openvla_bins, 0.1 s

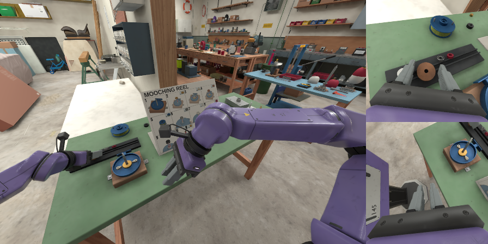R -43 157 352, -56 75 35, -26 -56 79, 18. L -427 148 575, -1 8 100, 100 0 1, 60. Base. Camera 495, 0 -81 -58

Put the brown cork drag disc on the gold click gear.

128 128 128 128 128 128 50 128 128 128 128 128 128 162 128 128 128
